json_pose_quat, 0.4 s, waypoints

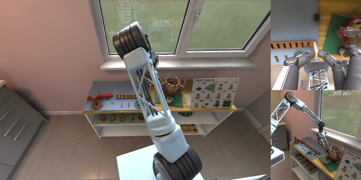R 716 -176 180, -1 -5 -100, -35 -94 5, 4, tips 0 -14 175, 30 106 171, 0 13 177, -30 106 171. Camera 16 180 919, 66 -19 -72, -28 -96 0
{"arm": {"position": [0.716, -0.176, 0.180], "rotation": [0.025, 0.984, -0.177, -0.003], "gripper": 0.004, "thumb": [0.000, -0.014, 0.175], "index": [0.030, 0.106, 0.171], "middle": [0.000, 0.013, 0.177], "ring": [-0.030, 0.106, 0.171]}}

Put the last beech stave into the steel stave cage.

{"arm": {"position": [0.748, -0.194, 0.224], "rotation": [0.021, 0.949, -0.315, -0.006], "gripper": 0.000, "thumb": [0.000, -0.002, 0.169], "index": [0.030, 0.098, 0.176], "middle": [0.000, -0.008, 0.167], "ring": [-0.030, 0.098, 0.175]}}
